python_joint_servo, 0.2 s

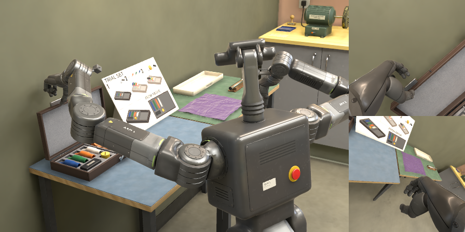R joints 109 89 -71 129 80 -89 48, 400 -377 172, -1 0 -100, 98 -18 -1, 31, tips 15 24 124, 21 70 125, 4 70 125, -13 70 122, -28 72 110. L joints 118 36 -95 60 61 -55 45, 769 317 256, 39 9 -91, -90 -19 -40, 41, tips 15 -19 124, 23 -75 125, 6 -75 125, -10 -40 66, -21 -39 60. Torso joints 186. Base. Camera -893 921 862, 77 -52 -37, -57 -82 -2
right.servo_j([1.911, 1.548, -1.244, 2.243, 1.402, -1.549, 0.845])
right.gripper.move(0.031)
right.move_thumb(0.015, 0.024, 0.124)
right.move_index(0.021, 0.070, 0.125)
right.move_middle(0.004, 0.070, 0.125)
right.move_ring(-0.013, 0.070, 0.122)
right.move_little(-0.028, 0.072, 0.110)
left.servo_j([2.055, 0.630, -1.661, 1.049, 1.058, -0.953, 0.791])
left.gripper.move(0.041)
left.move_thumb(0.015, -0.019, 0.124)
left.move_index(0.023, -0.075, 0.125)
left.move_middle(0.006, -0.075, 0.125)
left.move_ring(-0.010, -0.040, 0.066)
left.move_little(-0.021, -0.039, 0.060)
torso.move(0.186)
base.move(0.000, 0.000, 0.000)

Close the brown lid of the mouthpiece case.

right.gripper.move(0.037)
right.move_thumb(0.015, 0.021, 0.124)
right.move_index(0.021, 0.073, 0.125)
right.move_middle(0.004, 0.073, 0.125)
right.move_ring(-0.013, 0.072, 0.122)
right.move_little(-0.028, 0.075, 0.110)
left.servo_j([2.022, 0.653, -1.666, 1.096, 1.015, -0.936, 0.842])
left.move_thumb(0.015, -0.020, 0.124)
left.move_index(0.024, -0.074, 0.126)
left.move_middle(0.006, -0.074, 0.125)
left.move_ring(-0.011, -0.040, 0.066)
left.move_little(-0.021, -0.040, 0.059)
